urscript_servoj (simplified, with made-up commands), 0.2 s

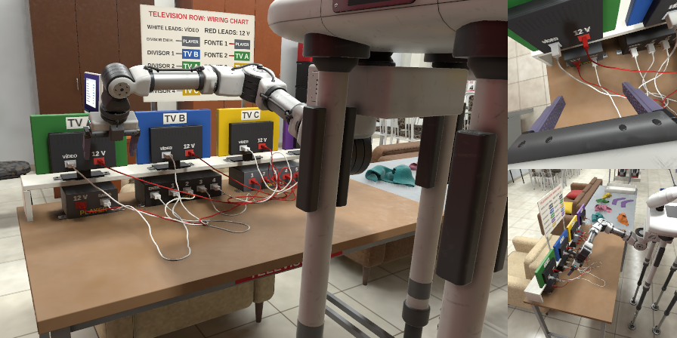R joints 6 109 -89 96 78 -89 91, 727 361 226, 51 1 -86, 0 -100 -1, 106. Torso joints 634. Base. Camera -395 611 467, 82 -52 -25, -53 -85 3
servoj([0.1073, 1.9044, -1.5483, 1.6833, 1.3689, -1.5517, 1.5874])
rq_move(10)
set_torso([0.634])
set_base([0.000, 0.000, 0.0000])

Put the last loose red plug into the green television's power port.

servoj([0.1067, 1.9387, -1.5069, 1.8100, 1.4168, -1.6122, 1.7076])
rq_move(1)
